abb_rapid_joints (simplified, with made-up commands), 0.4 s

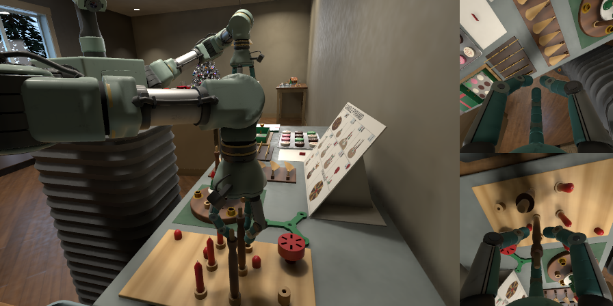R joints 92 47 -96 92 -121 103 53, 532 -291 112, 0 0 -100, -77 64 0, 27, tips 0 -21 146, 18 11 146, -18 10 146. L joints 126 55 -103 108 -108 124 -80, 423 296 322, 0 0 -100, -1 -100 0, 14, tips 0 15 147, 13 -8 147, -13 -8 147. Torso joints 384. Base. Camera 614 -660 401, -24 91 -33, 97 24 -4
T_ROB_R: MoveAbsJ [91.5,47.4,-95.7,92.4,-121.2,102.7,52.7], v10, fine, tool0;
T_ROB_R: g_MoveTo 26.6;
T_ROB_R: Set_thumb [0.0,-21.5,146.4];
T_ROB_R: Set_index [18.5,10.8,146.4];
T_ROB_R: Set_middle [-18.4,10.2,146.4];
T_ROB_L: MoveAbsJ [125.9,54.9,-102.6,108.4,-108.3,123.6,-79.9], v10, fine, tool0;
T_ROB_L: g_MoveTo 14.3;
T_ROB_L: Set_thumb [0.0,15.0,147.0];
T_ROB_L: Set_index [13.2,-7.6,146.5];
T_ROB_L: Set_middle [-13.2,-7.6,146.5];
Set_torso [384.4];
Set_base [0.0,0.0,0.0];

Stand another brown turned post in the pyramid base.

T_ROB_R: MoveAbsJ [90.3,47.4,-95.7,92.3,-121.6,101.6,53.2], v30, fine, tool0;
T_ROB_R: g_MoveTo 27.0;
T_ROB_R: Set_thumb [0.0,-21.5,146.0];
T_ROB_R: Set_index [19.3,11.3,146.5];
T_ROB_R: Set_middle [-18.4,10.3,146.4];
T_ROB_L: Set_thumb [0.0,14.8,146.9];
T_ROB_L: Set_index [12.9,-7.7,146.4];
T_ROB_L: Set_middle [-12.9,-7.7,146.4];
Set_base [-0.1,0.0,0.0];
